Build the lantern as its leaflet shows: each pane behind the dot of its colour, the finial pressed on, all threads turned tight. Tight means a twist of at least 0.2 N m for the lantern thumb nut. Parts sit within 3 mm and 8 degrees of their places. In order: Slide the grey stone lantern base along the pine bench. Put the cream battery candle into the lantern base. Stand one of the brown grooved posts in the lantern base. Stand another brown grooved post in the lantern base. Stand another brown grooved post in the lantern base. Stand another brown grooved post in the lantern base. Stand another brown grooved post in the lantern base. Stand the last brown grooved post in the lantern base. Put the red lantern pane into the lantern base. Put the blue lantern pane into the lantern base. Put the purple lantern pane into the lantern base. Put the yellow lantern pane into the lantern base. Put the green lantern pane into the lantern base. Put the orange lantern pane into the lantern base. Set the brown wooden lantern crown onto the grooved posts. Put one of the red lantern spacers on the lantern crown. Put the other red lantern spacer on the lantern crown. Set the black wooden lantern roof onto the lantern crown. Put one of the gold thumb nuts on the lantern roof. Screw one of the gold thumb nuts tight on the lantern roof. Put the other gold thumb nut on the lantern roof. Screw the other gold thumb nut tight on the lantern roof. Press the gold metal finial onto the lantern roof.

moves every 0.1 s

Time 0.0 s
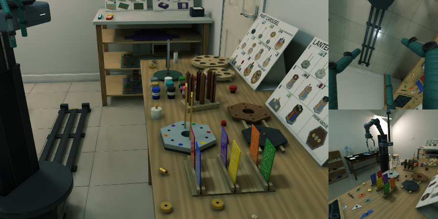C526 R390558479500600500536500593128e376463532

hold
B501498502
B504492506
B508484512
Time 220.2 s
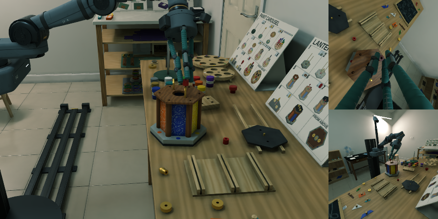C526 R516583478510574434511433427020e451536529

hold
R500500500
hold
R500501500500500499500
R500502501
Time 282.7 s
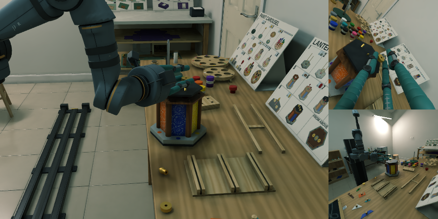C526 R515582476558512580507401510030e455517420

R500505500
R499502500
hold
hold
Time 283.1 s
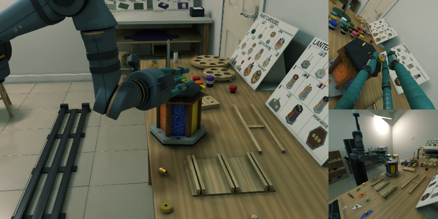C526 R515584476558512580507401510030e456518420

hold
R500502500500500499500
R500504500500500498500
R500505500
R500505500
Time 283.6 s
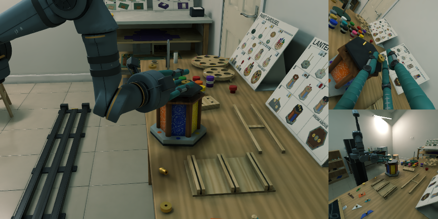C526 R515585476558511580505401510030e456520420

R500505500
R500499500
hold
hold
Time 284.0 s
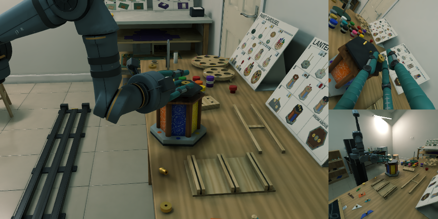C526 R515585476558511580506401510030e456520420

hold
hold
hold
hold
hold
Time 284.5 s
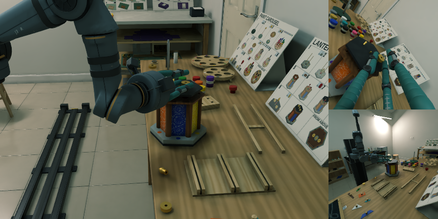C526 R514585476558511580505401510030e456520420

R500499500500499500500
hold
R500502500
R500504500
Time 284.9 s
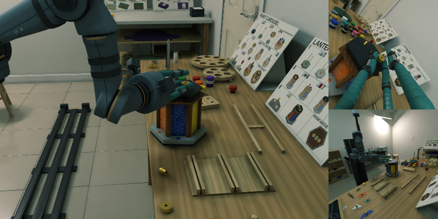C526 R514586476558511581505401510030e457520419

R500505500
R500504500
R500504500
R500504500
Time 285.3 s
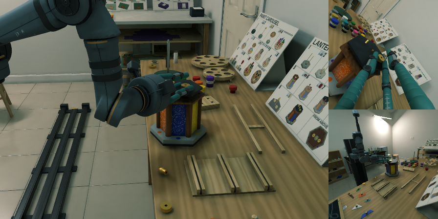C526 R514588476558511581505401510030e457522419

R500503500
R500500500
hold
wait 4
R500500500500500500510
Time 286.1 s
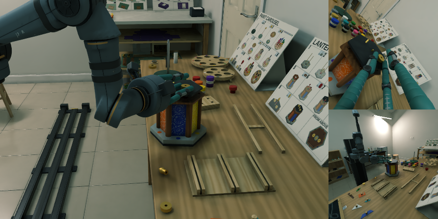C526 R514588476558511581505401510030e458522419

R500500500500500500509
hold
hold
R500499500
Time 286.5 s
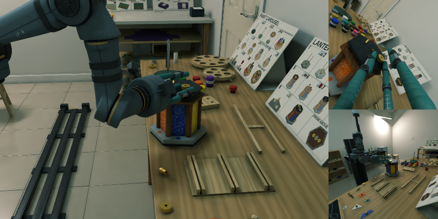C526 R514588476558511581505401510039e458523419

R498494498
R497488496
R497487494
R497490496
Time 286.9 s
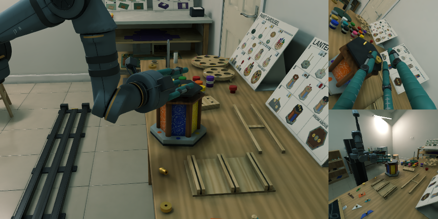C526 R513584475558511581505401510039e456519418

R498495498
hold
hold
R500499500
